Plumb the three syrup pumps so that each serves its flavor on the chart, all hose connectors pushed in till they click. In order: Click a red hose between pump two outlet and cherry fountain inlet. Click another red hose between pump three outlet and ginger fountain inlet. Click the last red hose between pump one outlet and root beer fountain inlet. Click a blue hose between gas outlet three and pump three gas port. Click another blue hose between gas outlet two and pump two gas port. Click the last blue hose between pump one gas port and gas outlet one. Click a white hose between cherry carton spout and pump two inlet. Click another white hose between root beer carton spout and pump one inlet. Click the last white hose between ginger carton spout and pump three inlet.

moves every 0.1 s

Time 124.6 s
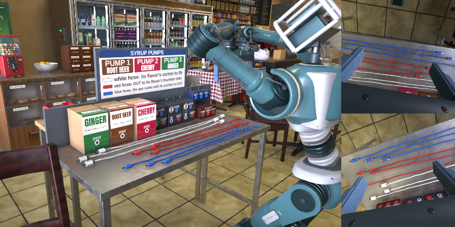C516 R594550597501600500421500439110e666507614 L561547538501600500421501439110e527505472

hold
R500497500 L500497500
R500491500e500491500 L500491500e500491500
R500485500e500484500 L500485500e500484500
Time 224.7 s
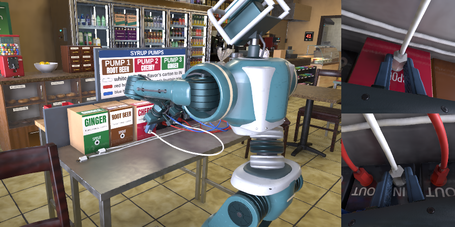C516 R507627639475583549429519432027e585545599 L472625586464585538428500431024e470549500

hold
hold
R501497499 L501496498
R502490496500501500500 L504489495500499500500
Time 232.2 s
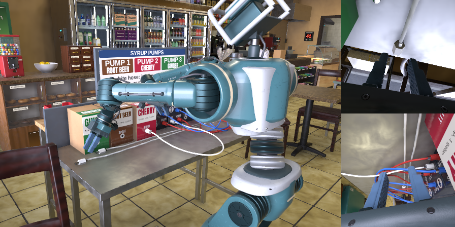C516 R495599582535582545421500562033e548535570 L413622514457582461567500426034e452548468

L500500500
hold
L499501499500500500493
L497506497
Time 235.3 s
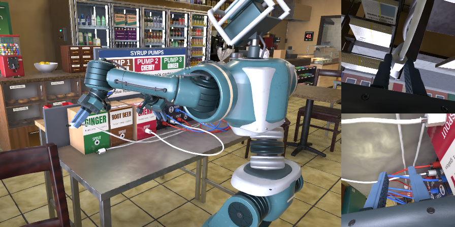C516 R493605579536582545422500563033e545540567 L408585493447571453567500425022e450530447

R498514497 L491455472495499505500e503486478
R499514498 L487458469495499505500
R499513499 L486460467495499505500
R499513499 L484461466495499505500
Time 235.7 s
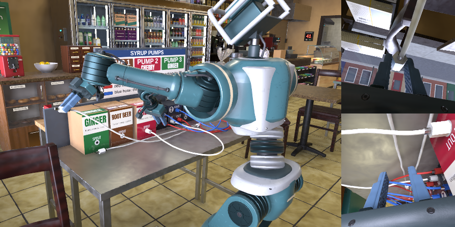C516 R492611578536582545422500563033e544544565 L403567480443563448568500426022e452525437

R499512499 L482463465496499505500
R499511499 L481465463496499505500
R500509499 L480467462496500505500
R500507500 L479468462496500504500
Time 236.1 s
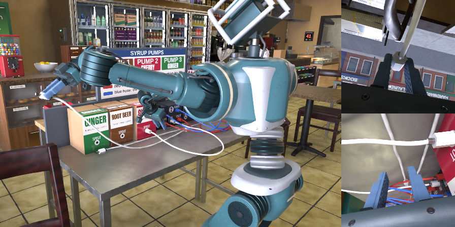C516 R492616578536582545422500563033e543547564 L395551464439556444568500427022e454523425

R500506500 L479470462496500504500
R499505500 L478472463496499504500
R499504499 L481478468497499504500
L487485478498500503500
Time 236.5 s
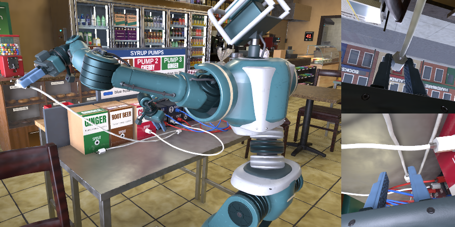C516 R492618578536582545422500563033e543548563 L386540449437550440569500427022e457524417

R500501500 L493491488
L497496496
hold
hold
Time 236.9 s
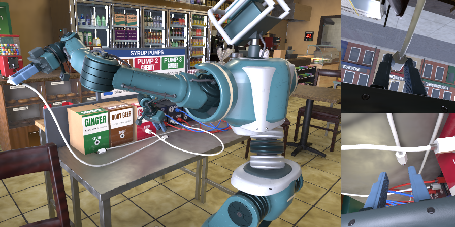C516 R492618578536582545422500563033e543548563 L384537445436549440569500427022e458525416

hold
L501500500
hold
hold
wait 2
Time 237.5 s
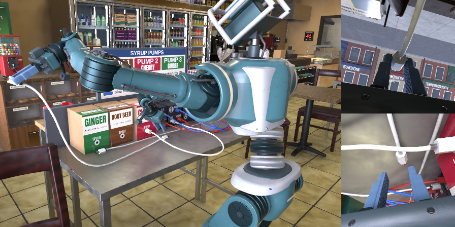C516 R492618578536582545422500563033e543548563 L384537445436549440569500427022e458525416

R501505503500500500494 L503500503
R502511506 L507500507
R503520511500499500500 L515500514
R504526515 L521500519
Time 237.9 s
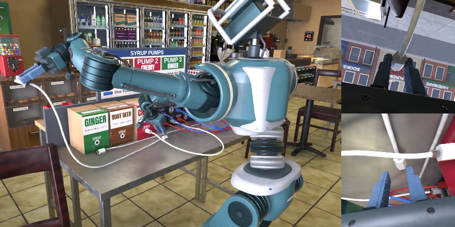C516 R493624581535582545421500562027e543551563 L389537450436548440568500427022e457524417

R506525515 L523500522e500488509
R507520511 L522500522e502480511
R506514508 L518500516e503481509
R504509506 L511500509e503487505
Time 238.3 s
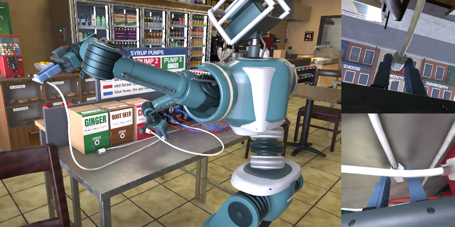C516 R495632586535582545421500562027e544556564 L397537458436548440568500427022e458518421

R502505503 L504500503
L501500501
hold
hold
R500500500500500500473
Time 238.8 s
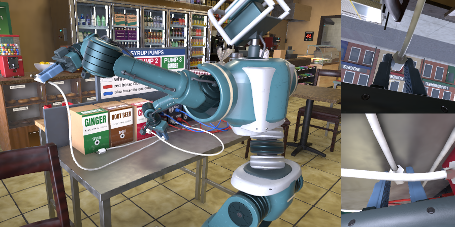C516 R496633586535582545421500562027e545557565 L398537458436549440568500427022e458516421

hold
hold
hold
R500499499 L501501501
R500492498 L504504505500503499500
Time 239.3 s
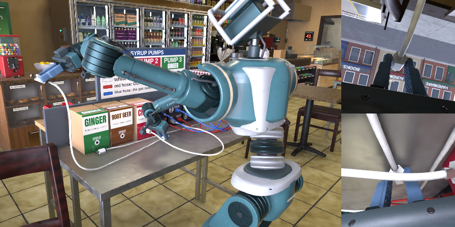C516 R496633586535582545421500562021e545557565 L398538459436549440568500427022e458516421

R500482497 L508507511499506498500
R499467496500498500500 L515513521499511496500
R498456495500496500500 L521518530500515495500
R497450495500495500500 L524521534500517494500
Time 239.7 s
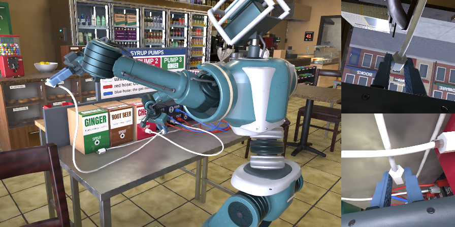C516 R495620584534582547419499559021e546548569 L404543467430551450556496417022e458517421

R495450495500493500500 L525522535500518494500
R494453496499491501500 L525522535500518494500
R495458498499489501500 L526523534500518493500e499496507
R498466501500487501500 L526522535500518493500e498497508
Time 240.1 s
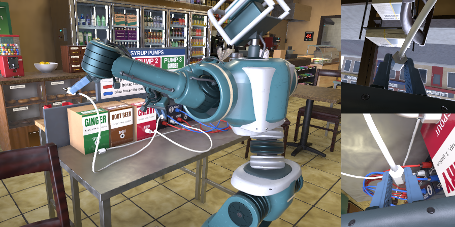C516 R493600583526582550412499548021e549534572 L415552482424558470532492406022e457517424

R500474504500485501500 L525521535500518494500e497499509
R502481506500484502500 L525522534500518494500e497500510
R505487508500483502500 L525522533500518493500e497500510
R506492509499481501500 L525521532500518493500e497500511
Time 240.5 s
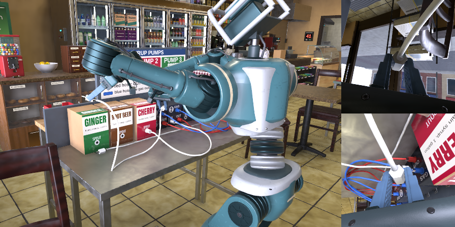C516 R494591585512582555403497525021e557526578 L426562497425565490504490401022e456516429

R507495510499481501500 L524519532500517494500e497499512
R507497509500482502500 L524519531500517494500e498499514
R507498508500481502500 L524519531500517494500
R507499507500481501500 L524519530500516495500
